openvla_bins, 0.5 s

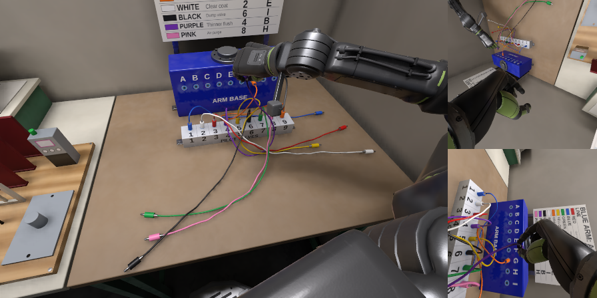R 67 -196 561, 11 -4 99, -93 -37 9, 0, tips 11 40 123, 21 60 125, 7 45 63, -10 43 56, -22 42 51. L -418 -286 280, -37 -15 92, -84 -37 -40, 14, tips 15 -26 124, 15 -68 125, 6 -43 74, -10 -41 66, -22 -40 59. Base. Head -26 49. Camera 505, 0 -66 -75

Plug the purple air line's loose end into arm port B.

46 143 163 136 72 79 0 128 128 128 128 128 128 128 128 128 128 128 128 128 128 128 128 128 128 128 128 128 37 128 128 128 128 128 128 128 128 128 128 128 128 128 128 128 128 128 128 128 128
